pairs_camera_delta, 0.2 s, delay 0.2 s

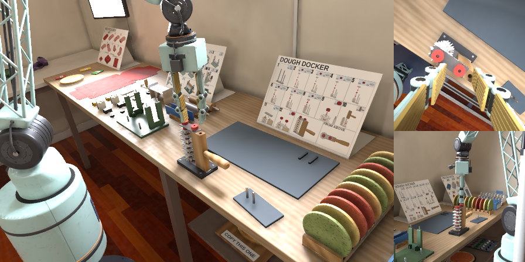R -14 -53 996, 13 86 49, 91 10 -41, 52. Camera 672, -13 -86 -50

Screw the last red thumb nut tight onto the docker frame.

position x=-10 y=-67 z=-39 rotation rx=+0.0 ry=-0.1 rz=+0.3 grip=+18
